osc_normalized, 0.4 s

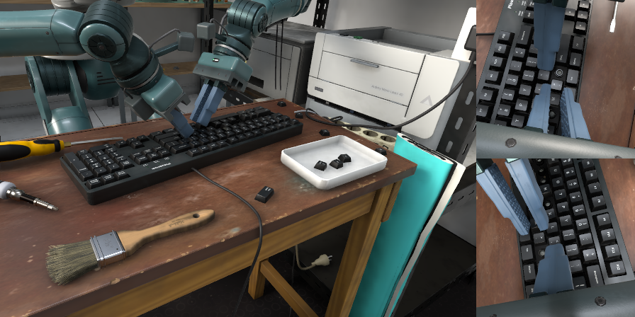R 453 -57 36, 0 57 -82, 100 -1 0, 0. L 434 -9 41, 8 -57 -82, -99 2 -11, 14. Base. Camera 921 -359 289, -64 60 -49, 65 75 7

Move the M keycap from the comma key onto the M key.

[0.000, 0.000, 0.000, 0.000, 0.000, 0.000, 1.00, 0.011, 0.090, 0.078, 0.004, 0.116, 0.001, 0.82, 0.000, 0.000, 0.000]
